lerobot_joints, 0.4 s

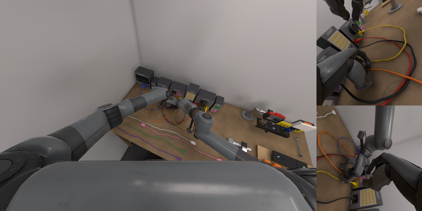R joints -9 48 -40 115 -37 -23 37, 492 -156 964, 64 -13 -76, 57 74 36, 6, tips 20 27 124, 25 57 117, 6 41 91, -12 33 68. L joints 49 7 -65 50 83 -43 -52, 541 -112 823, -3 -5 -100, -9 99 -5, 5, tips 18 -31 107, 25 -62 109, 6 -44 75, -13 -41 67. Torso joints 808. Base. Head 0 58. Camera 119 0 1548, 53 0 -85, 0 -100 0
{"right_j1.pos": -9.5, "right_j2.pos": 47.8, "right_j3.pos": -40.0, "right_j4.pos": 115.0, "right_j5.pos": -37.4, "right_j6.pos": -22.6, "right_j7.pos": 36.8, "right_grip.pos": 6, "right_thumb_x.pos": 20.4, "right_thumb_y.pos": 26.7, "right_thumb_z.pos": 123.5, "right_index_x.pos": 24.6, "right_index_y.pos": 57.1, "right_index_z.pos": 116.9, "right_middle_x.pos": 5.6, "right_middle_y.pos": 40.8, "right_middle_z.pos": 90.5, "right_ring_x.pos": -12.4, "right_ring_y.pos": 33.0, "right_ring_z.pos": 68.1, "left_j1.pos": 49.0, "left_j2.pos": 6.7, "left_j3.pos": -64.6, "left_j4.pos": 50.3, "left_j5.pos": 83.4, "left_j6.pos": -43.1, "left_j7.pos": -51.7, "left_grip.pos": 5, "left_thumb_x.pos": 17.6, "left_thumb_y.pos": -31.1, "left_thumb_z.pos": 107.3, "left_index_x.pos": 25.3, "left_index_y.pos": -61.8, "left_index_z.pos": 108.9, "left_middle_x.pos": 5.6, "left_middle_y.pos": -43.7, "left_middle_z.pos": 74.8, "left_ring_x.pos": -13.1, "left_ring_y.pos": -40.5, "left_ring_z.pos": 66.7, "t1.pos": 807.5, "forward.pos": 0.0, "left.pos": 0.0, "turn_left.pos": 0.0, "pan.pos": -0.1, "tilt.pos": 58.1}

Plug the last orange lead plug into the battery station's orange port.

{"right_j1.pos": -9.5, "right_j2.pos": 47.8, "right_j3.pos": -40.0, "right_j4.pos": 114.9, "right_j5.pos": -37.4, "right_j6.pos": -22.5, "right_j7.pos": 36.8, "right_grip.pos": 7, "right_thumb_x.pos": 20.5, "right_thumb_y.pos": 26.5, "right_thumb_z.pos": 123.5, "right_index_x.pos": 24.7, "right_index_y.pos": 59.4, "right_index_z.pos": 119.2, "right_middle_x.pos": 5.6, "right_middle_y.pos": 40.7, "right_middle_z.pos": 92.7, "right_ring_x.pos": -12.6, "right_ring_y.pos": 33.3, "right_ring_z.pos": 67.5, "left_j1.pos": 49.0, "left_j2.pos": 5.7, "left_j3.pos": -64.4, "left_j4.pos": 48.6, "left_j5.pos": 83.9, "left_j6.pos": -43.0, "left_j7.pos": -52.9, "left_grip.pos": 2, "left_thumb_x.pos": 17.6, "left_thumb_y.pos": -34.1, "left_thumb_z.pos": 108.1, "left_index_x.pos": 25.3, "left_index_y.pos": -57.9, "left_index_z.pos": 108.9, "left_middle_x.pos": 5.6, "left_middle_y.pos": -43.7, "left_middle_z.pos": 75.6, "left_ring_x.pos": -13.1, "left_ring_y.pos": -40.7, "left_ring_z.pos": 66.8, "t1.pos": 807.5, "forward.pos": 0.0, "left.pos": 0.0, "turn_left.pos": 0.0, "pan.pos": -0.1, "tilt.pos": 58.1}
